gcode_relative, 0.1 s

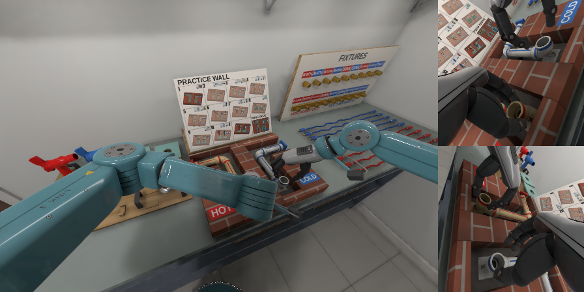R 449 -232 97, 2 -1 -100, 33 94 0, 42, tips 15 18 124, 24 75 125, 6 75 125. L 387 -99 66, 0 -1 -100, -99 15 0, 27, tips 15 -23 124, 24 -65 126, 6 -65 125. Base. Head 0 43. Camera 153 0 511, 73 0 -68, 0 -100 0

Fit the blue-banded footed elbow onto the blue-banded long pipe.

T2 G91 G1 X4.0 Y1.4 Z-0.3 A0.1 B-0.6 C0.2 S11.8
